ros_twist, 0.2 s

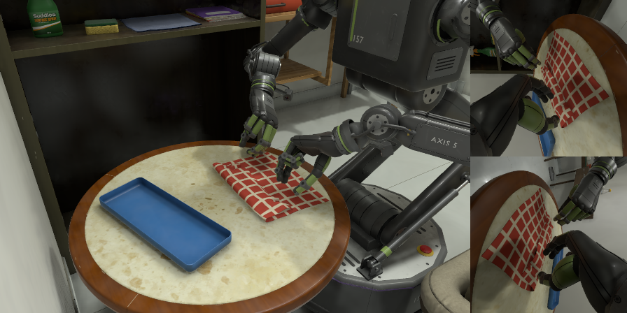R 410 -52 629, 63 2 -77, 3 100 4, 34, tips 15 23 124, 24 71 125, 7 72 126, -10 40 66, -21 39 60. L 408 124 625, 63 1 -77, -4 100 -2, 34, tips 15 -22 124, 23 -71 125, 6 -72 125, -10 -40 66, -21 -40 59. Base. Camera 831 655 1087, -41 -76 -51, -88 48 -1

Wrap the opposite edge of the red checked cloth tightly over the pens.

right_twist: {linear: {x: -0.075, y: -0.004, z: -0.010}, angular: {x: -0.01, y: 0.62, z: 0.03}}
right_gripper: {position: 0.034}
right_thumb: {thumb_x: 0.000, thumb_y: 0.000, thumb_z: 0.000}
right_index: {index_x: 0.000, index_y: 0.000, index_z: 0.000}
right_middle: {middle_x: 0.000, middle_y: 0.000, middle_z: 0.000}
right_ring: {ring_x: 0.000, ring_y: 0.000, ring_z: 0.000}
right_little: {little_x: 0.000, little_y: 0.000, little_z: 0.000}
left_twist: {linear: {x: -0.067, y: 0.003, z: -0.005}, angular: {x: 0.00, y: 0.60, z: -0.02}}
left_gripper: {position: 0.034}
left_thumb: {thumb_x: 0.000, thumb_y: 0.000, thumb_z: 0.000}
left_index: {index_x: 0.000, index_y: 0.000, index_z: 0.000}
left_middle: {middle_x: 0.000, middle_y: 0.000, middle_z: 0.000}
left_ring: {ring_x: 0.000, ring_y: 0.000, ring_z: 0.000}
left_little: {little_x: 0.000, little_y: 0.000, little_z: 0.000}
cmd_vel: {linear: {x: 0.000, y: 0.000}, angular: {z: 0.00}}
